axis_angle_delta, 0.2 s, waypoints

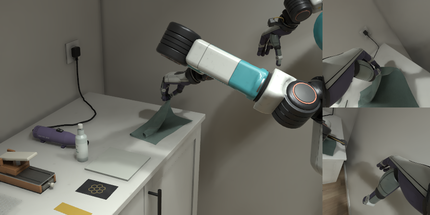R 450 20 1117, 0 0 -100, 100 0 0, 93, tips 15 -10 122, 21 103 119, 4 105 123, -13 105 119, -28 101 98. L 596 335 955, 26 22 -94, -71 -62 -34, 0, tips 19 -49 120, 20 -62 122, 5 -48 123, -13 -51 120, -28 -53 107. Camera -823 884 1565, 86 -32 -39, -34 -94 1

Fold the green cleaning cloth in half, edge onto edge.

right position: 0.0 0.0 0.0
left position: -0.2 -1.5 -1.8; rotation: 0.55 -0.58 -0.60 2.4; thumb: -0.1 -1.3 -0.6; index: 0.0 0.7 -0.2; middle: 0.0 0.6 -0.4; little: 0.0 0.0 0.0
